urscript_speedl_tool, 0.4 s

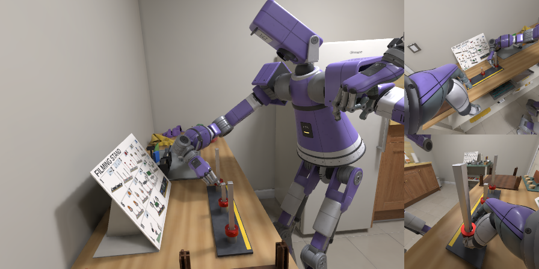R 36 428 848, 58 81 12, 22 0 -98, 23, tips 15 20 124, 15 73 125, 6 44 74, -10 40 66. L 381 120 567, 2 97 25, 100 0 -6, 29, tips 15 -16 124, 15 -78 125, 7 -43 74, -10 -40 66. Base. Camera 1283, -2 25 97, 100 6 0

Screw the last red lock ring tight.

speedl(in_tool([-0.003, -0.006, 0.004, -1.03, -0.01, 1.43]), a=5) # right
rq_move(243) # right
set_thumb([0.004, 0.058, -0.013]) # right
set_index([0.005, -0.058, -0.015]) # right
set_middle([0.000, 0.000, -0.009]) # right
set_ring([0.000, 0.000, -0.011]) # right
speedl(in_tool([0.000, 0.000, 0.000, 0.00, 0.00, 0.00]), a=5) # left
rq_move(177) # left
set_thumb([0.000, 0.000, 0.000]) # left
set_index([0.000, 0.000, 0.000]) # left
set_middle([0.000, 0.000, 0.000]) # left
set_ring([0.000, 0.000, 0.000]) # left
set_base([0.000, 0.000, 0.000])
